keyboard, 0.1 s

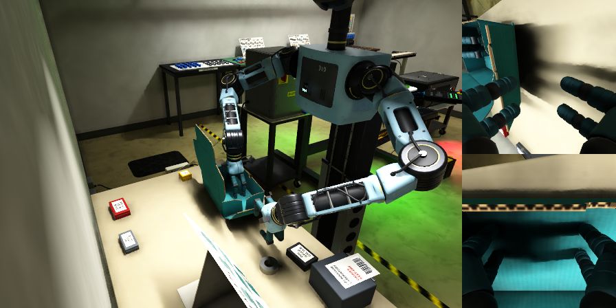R 8 673 1010, 0 100 0, 39 0 -92, 95, tips 19 -56 131, 19 55 131, -19 55 131, -19 -55 131. L 99 617 724, -26 73 64, 27 69 -68, 43, tips 19 30 114, 19 -30 114, -19 -30 114, -19 30 114. Base. Camera 689, 0 46 89, 100 1 0

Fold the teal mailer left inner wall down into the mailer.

R> x2 L> a4 f9 w10 i1
